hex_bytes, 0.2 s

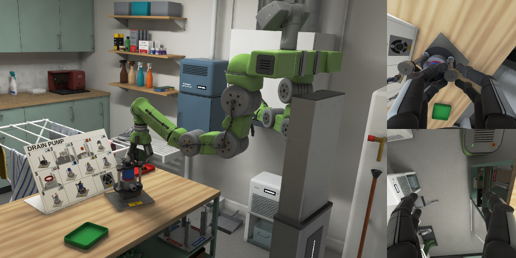R 308 549 1916, 0 100 0, -69 0 -73, 126, tips 18 -74 147, 18 74 147, -18 74 147, -18 -74 147. L -213 580 1506, 0 100 0, 97 0 -25, 15, tips 19 15 146, 18 -15 147, -18 -15 146, -18 15 146. Base. Camera 759, 1 26 96, 100 -5 0

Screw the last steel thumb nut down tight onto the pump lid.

8008008008008008000008008008008008008008008008008008008008017FA7FB8057FC587E24800800800800800800800800800800800800800800800
